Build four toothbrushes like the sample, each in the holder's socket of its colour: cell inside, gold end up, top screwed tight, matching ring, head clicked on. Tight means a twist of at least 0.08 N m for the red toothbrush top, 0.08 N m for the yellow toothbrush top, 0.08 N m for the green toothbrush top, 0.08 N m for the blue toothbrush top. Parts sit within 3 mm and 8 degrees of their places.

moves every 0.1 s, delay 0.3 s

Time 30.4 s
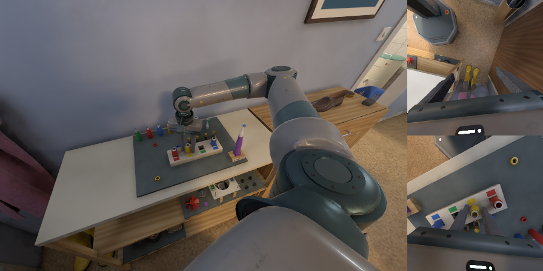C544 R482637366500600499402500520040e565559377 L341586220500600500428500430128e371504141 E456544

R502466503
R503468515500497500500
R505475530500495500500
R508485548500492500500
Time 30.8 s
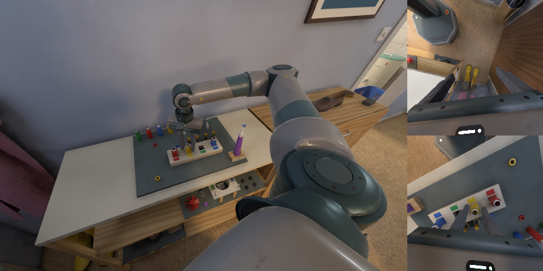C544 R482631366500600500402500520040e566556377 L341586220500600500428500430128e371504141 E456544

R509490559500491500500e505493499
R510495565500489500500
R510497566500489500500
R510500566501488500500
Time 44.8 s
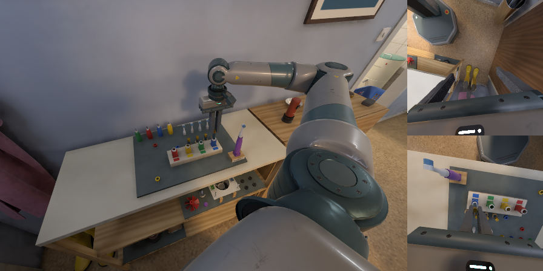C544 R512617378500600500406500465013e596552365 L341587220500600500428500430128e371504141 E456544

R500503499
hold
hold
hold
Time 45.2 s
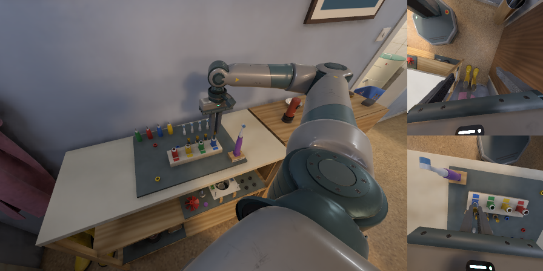C544 R512619378500600500406500465013e596552365 L341587220500600500428500430128e371504141 E456544

R501505499
R501511499
R501517499
R501519500
R500517500
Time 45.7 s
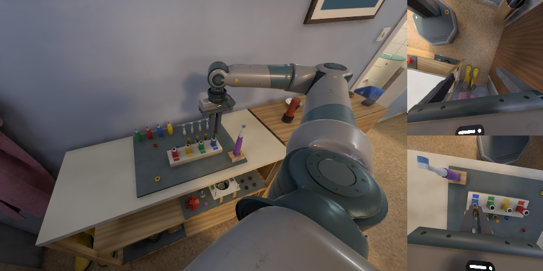C544 R512620377500600500406500465013e596553365 L341587220500600500428500430128e371504141 E456544

R501513500500500500515
R501507499
hold
hold
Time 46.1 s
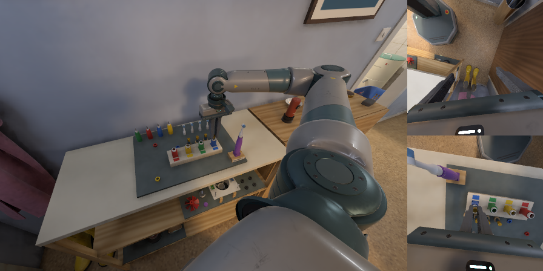C544 R512626378500600500406500465013e596554365 L341587220500600500428500430128e371504141 E456544

R500498499
R500493500
R498487502
R493487510
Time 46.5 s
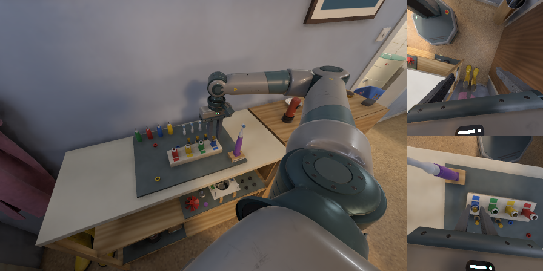C544 R512628378500600500406500465028e596554365 L341587220500600500428500430128e371504141 E456544

R486491519
R480502528e474500515
R477511531e472502515
R481516526e474503513
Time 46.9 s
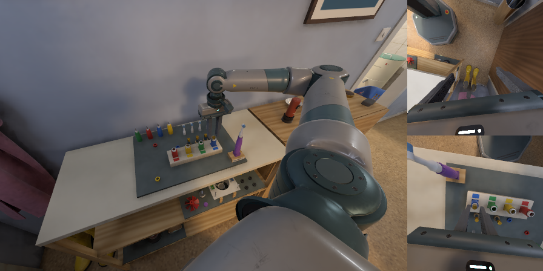C544 R510624381500600500406500465028e593554367 L341587220500600500428500430128e371504141 E456544

R488515518
R495511508
R499506503
hold
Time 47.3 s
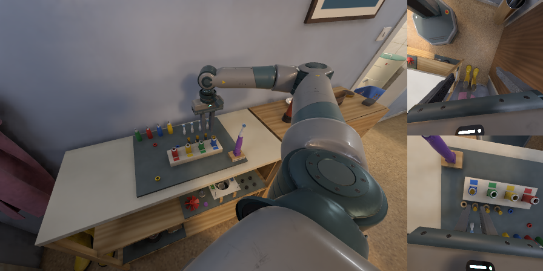C544 R503628390500600499406500465028e586554370 L341586220500600500428500430128e371504141 E456544

hold
hold
R500503499
R501507499
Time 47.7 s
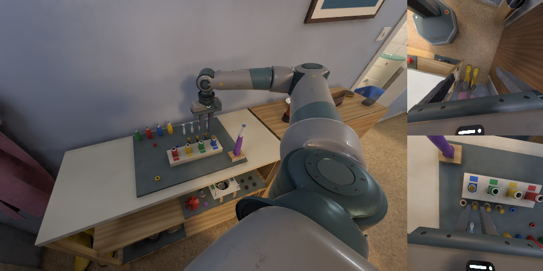C544 R502630391500600499406500465028e585554371 L341586220500600500428500430128e371504141 E456544

R501511499
R501512499
R501510499
R501507499
hold
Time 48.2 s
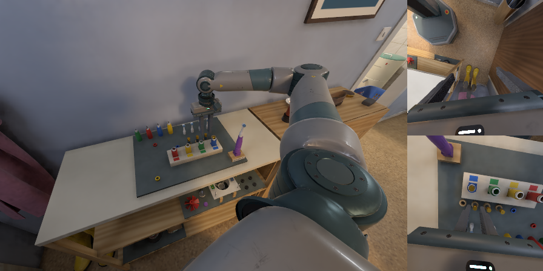C544 R502632391500600500406500465028e585555371 L341586220500600500428500430128e371504141 E456544

hold
hold
R501499499501500500472
hold
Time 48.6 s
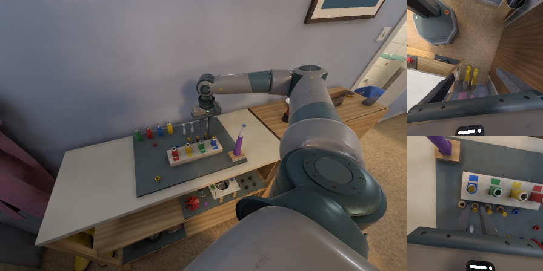C544 R502635391500600500406500465028e584556371 L341586220500600500428500430128e371504141 E456544

hold
hold
R500496500
R500490499
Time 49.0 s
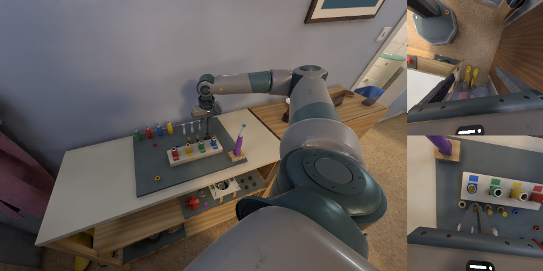C544 R502635391500600500406500465013e585556371 L341586220500600500428500430128e371504141 E456544

R499479496
R498468491
R495460481
R491456469
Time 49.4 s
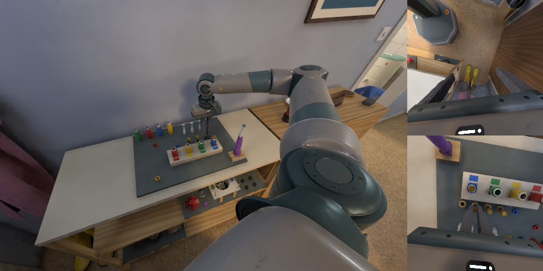C544 R502632390500600500406500465013e585555371 L341586220500600500428500430128e371504141 E456544

R489459461
R488465459e489488504
R491477465
R494489475
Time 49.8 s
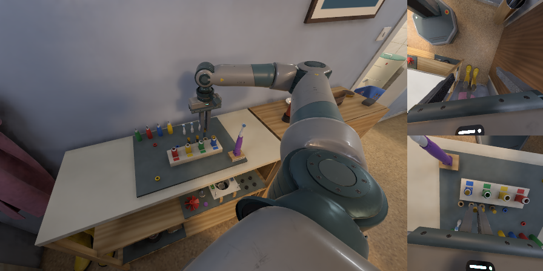C544 R500618382500600501406500465013e584552371 L341586220500600500428500430128e371504141 E456544

R497498485
R499502493
R500503497
R500503499
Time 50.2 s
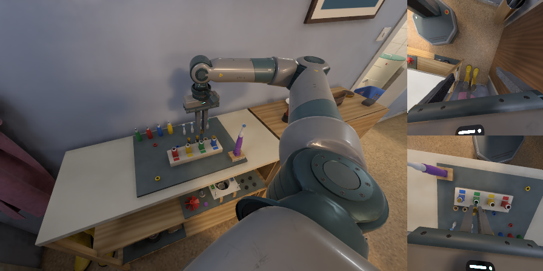C544 R497613373500600501406500465013e582550372 L341586220500600500428500430128e371504141 E456544

hold
R501501500
R501501500
hold
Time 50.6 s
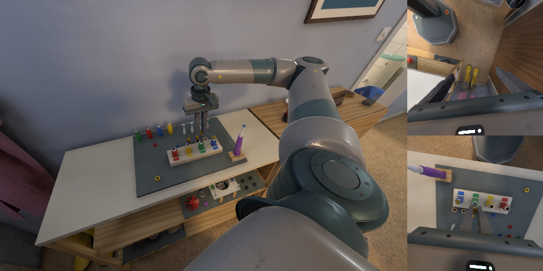C544 R497614372500600500406500465013e582550372 L341586220500600500428500430128e371504141 E456544

hold
hold
R501501499
R502504498
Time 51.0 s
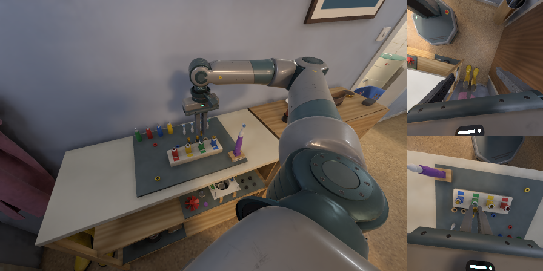C544 R497615372500600500406500465013e582550372 L341586220500600500428500430128e371504141 E456544

R502505498
R502505499
R501505500
R501504500
R501504499
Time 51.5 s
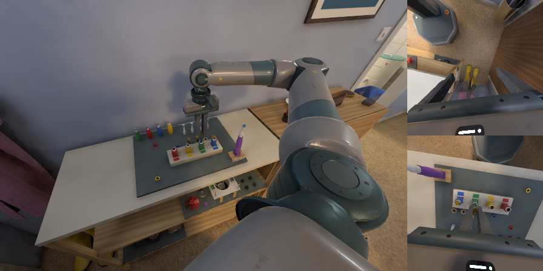C544 R497616372500600500406500465013e582551372 L341586220500600500428500430128e371504141 E456544

R501503499
hold
hold
hold
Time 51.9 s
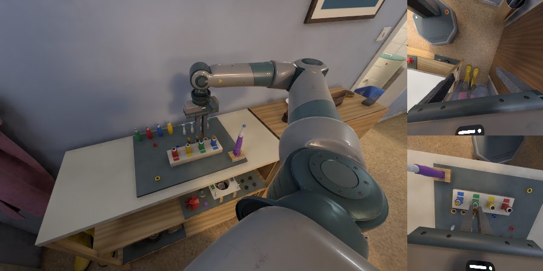C544 R497618372500600500406500465013e582551372 L341586220500600500428500430128e371504141 E456544

R500505499
R500511499
R501517499
R501520500
R501518500
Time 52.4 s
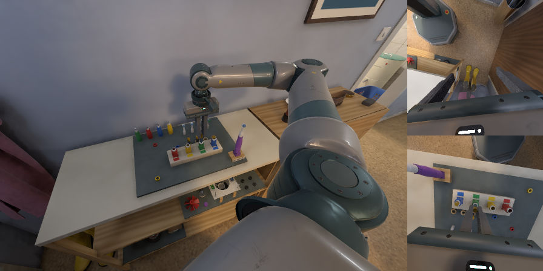C544 R497619372500600500406500465013e582552372 L341586220500600500428500430128e371504141 E456544

R501513500500501500515
R501507499
hold
hold
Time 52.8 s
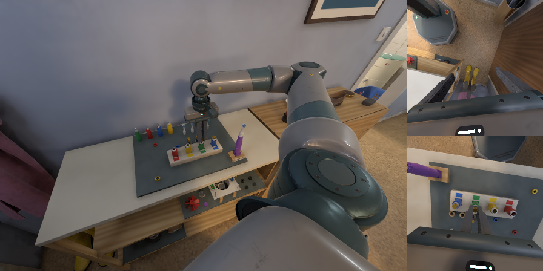C544 R497626372500600500406500465013e582554372 L341586220500600500428500430128e371504141 E456544

hold
R500494501
R499490504
R495491514
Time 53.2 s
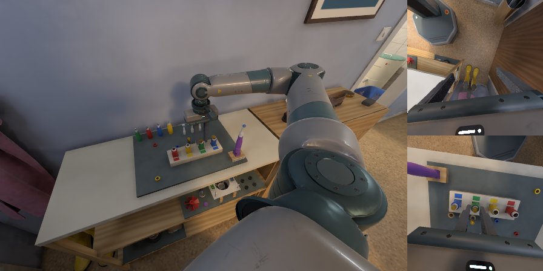C544 R497627372500600500406500465028e582555372 L341586220500600500428500430128e371504141 E456544

R491497525
R489504533e486500506
R488509535e485501506
R491511527e487502505
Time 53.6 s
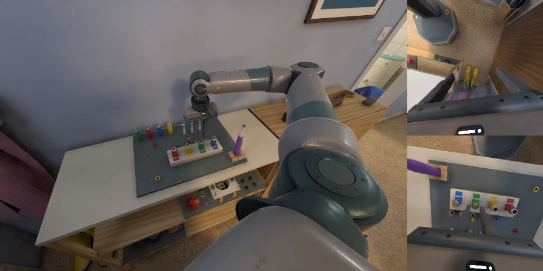C544 R496625376500600500406500465028e580554373 L341586220500600500428500430128e371504141 E456544

R494511517e489502504
R498508508
R499504503
hold
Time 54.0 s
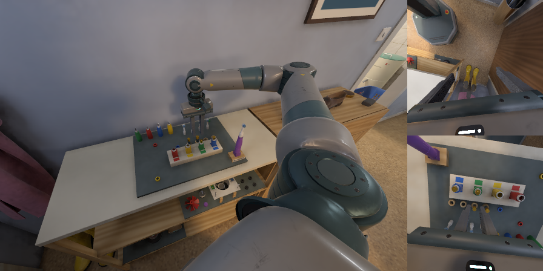C544 R492629386500600499406500465028e576555374 L341587220500600500428500430128e371504141 E456544

hold
hold
hold
R501503499
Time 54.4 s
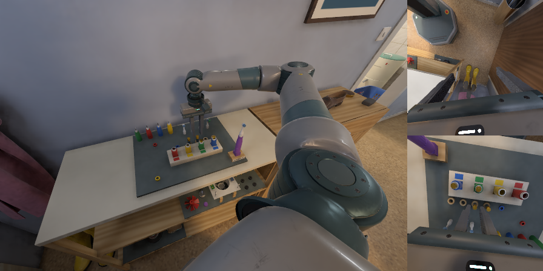C544 R492630387500600500406500465028e575554375 L341586220500600500428500430128e371504141 E456544

R501507499
R501512499
R501513499
R501510499
R501505500
hold
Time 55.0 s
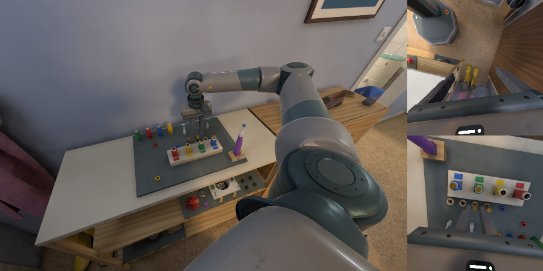C544 R492633387500600500406500465028e575556375 L341586220500600500428500430128e371504141 E456544

hold
hold
R501500499500500500472
hold
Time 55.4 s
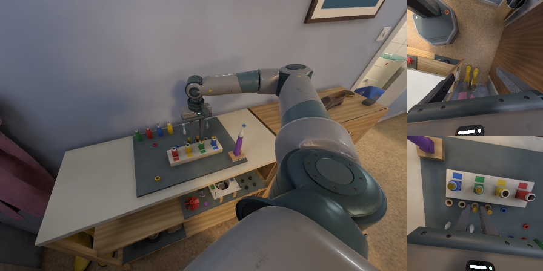C544 R492635387500600500406500465028e575556375 L341586220500600500428500430128e371504141 E456544

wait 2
R501496499
R501490499
R499479496
R495467490
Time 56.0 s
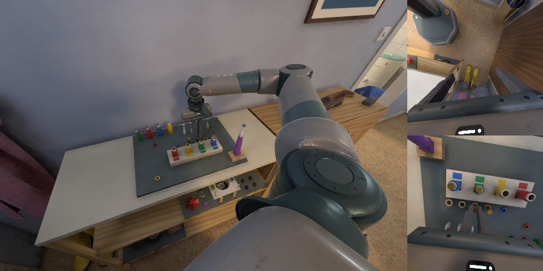C544 R492635387500600500406500465013e575556375 L341586220500600500428500430128e371504141 E456544

R490459479
R484456466
R481460459
R480467457
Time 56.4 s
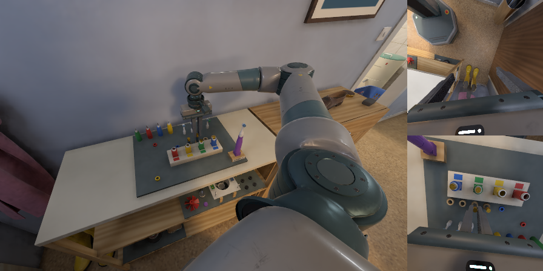C544 R491627385500600500406500466013e575554375 L341586220500600500428500430128e371504141 E456544

R483477463
R489489473e484494505
R494497484e490496502 Le499498502
R498502493
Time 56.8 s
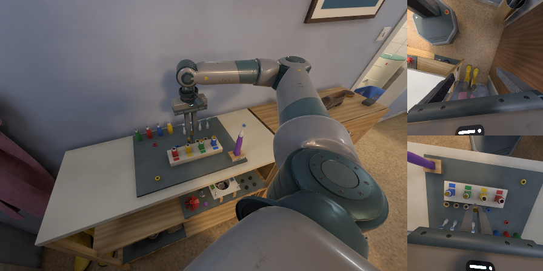C544 R485615372500600501406501466013e568550377 L341586220500600500428500430128e371504141 E456544

R500504497
R500502499
R500502499
hold
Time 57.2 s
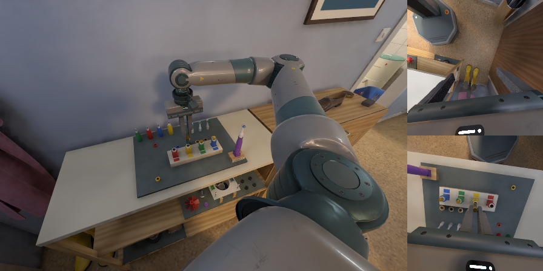C544 R482614366500600500406501465013e566549378 L342587220500600500428500430128e371504141 E456544

R501501500
hold
hold
hold
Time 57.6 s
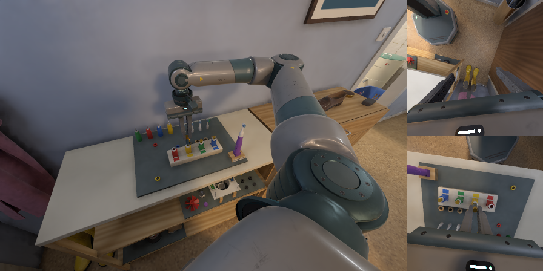C544 R482615366500600500406500465013e566550378 L341587220500600500428500430128e371504141 E456544

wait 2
R501502499
R501504499
R501505499
R501505499
R501504499
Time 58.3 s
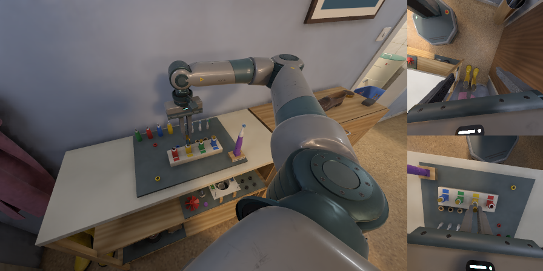C544 R482615366500600500406500465013e566550378 L341587220500600500428500430128e371504141 E456544

R501504499
R501503500
R501503500
R501502500
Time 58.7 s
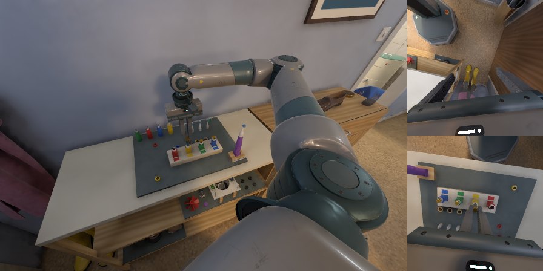C544 R482617366500600500406500465013e566551378 L341587220500600500428500430128e371504141 E456544

R501501499
hold
hold
hold
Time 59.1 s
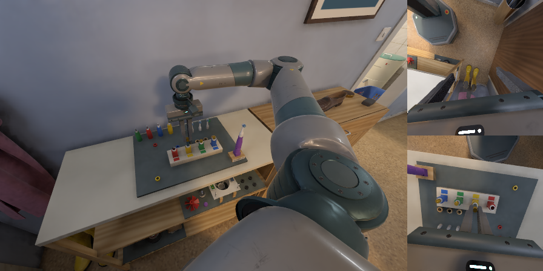C544 R482619366500600500406500465013e566551378 L341587220500600500428500430128e371504141 E456544

R501505499
R501511499
R501517500
R500519500
R501518500
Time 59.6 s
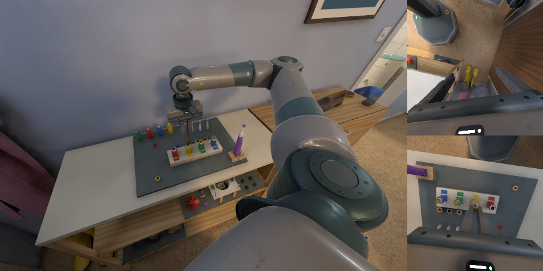C544 R482619366500600500406500465013e566552378 L341587220500600500428500430128e371504141 E456544

R501514499500500501515
hold
R501503499
hold
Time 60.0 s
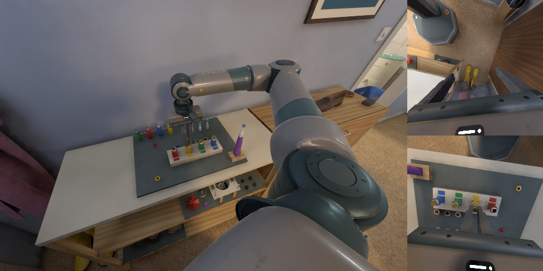C544 R482626366500600500406500465013e566555377 L341587220500600500428500430128e371504141 E456544

R501499500
R501492501
R501486503
R500483514
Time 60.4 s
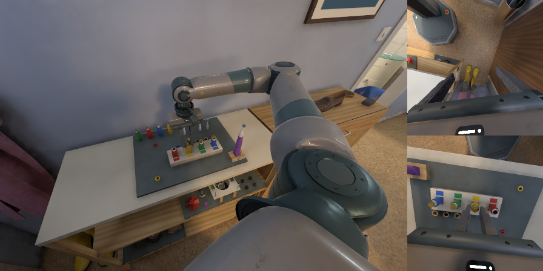C544 R482627366500600500406500465028e566555377 L341587220500600500428500430128e371504141 E456544

R500487526
R499499538
R499511541e496500501
R500519533e495503501
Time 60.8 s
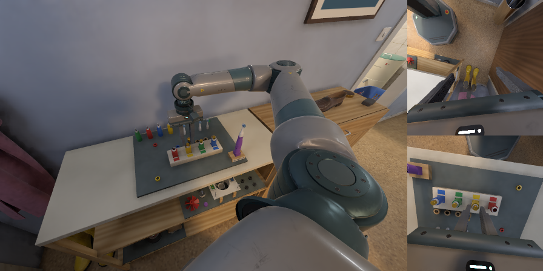C544 R482623369500600500406500465028e567554377 L341587220500600500428500430128e371504141 E456544

R500519520e495504501
R500514508e496505501
R501508502e498505500 Le499498503
R501503500
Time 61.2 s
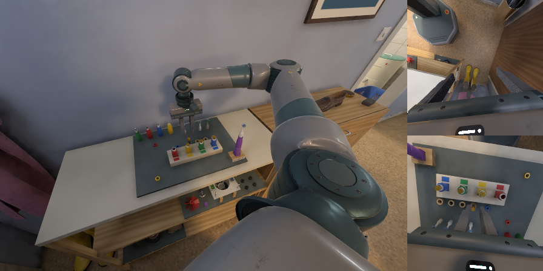C544 R481627381500600499406500466028e566554377 L341586220500600500428500430128e371504141 E456544

hold
hold
hold
hold
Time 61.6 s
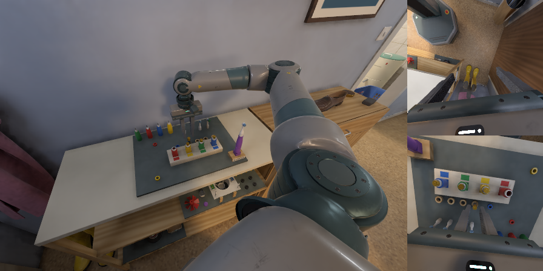C544 R481630383500600500406500465028e566555377 L341586220500600500428500430128e371504141 E456544

R501503499
R501507499
R502511499
R501512499
R501509499
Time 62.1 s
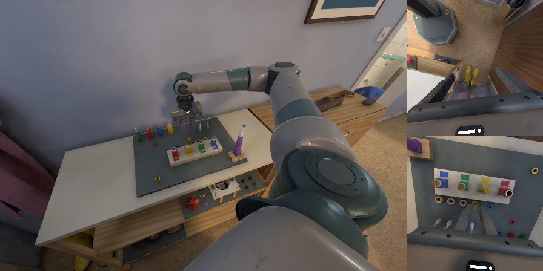C544 R481631383500600500406500465028e566556377 L342586220500600500428500430128e371504141 E456544

R501506499
hold
hold
hold
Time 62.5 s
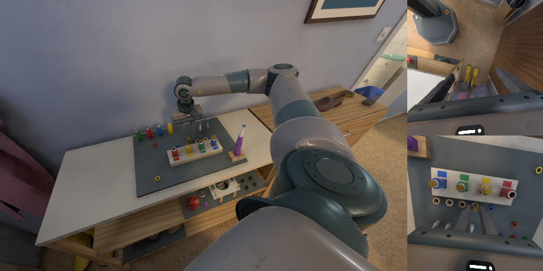C544 R482635382500600500406500465028e566557377 L341586220500600500428500430128e371504141 E456544

R501499500500499500472
hold
hold
hold
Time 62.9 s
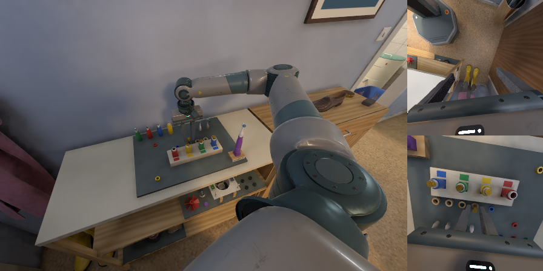C544 R482635382500600500406500465024e566557377 L341586220500600500428500430128e371504141 E456544

R500495499
R500489499
R498478495
R494467488
R485460477
